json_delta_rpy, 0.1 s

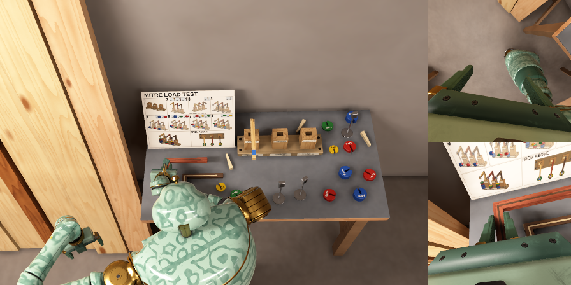R 521 -103 98, 66 -39 -64, -51 -86 1, 19. L 306 340 224, -7 0 -100, -9 -100 0, 110. Base. Camera -419 96 1961, 44 -21 -87, -50 -87 -5

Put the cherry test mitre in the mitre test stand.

{"right": {"grip": 0.00}}
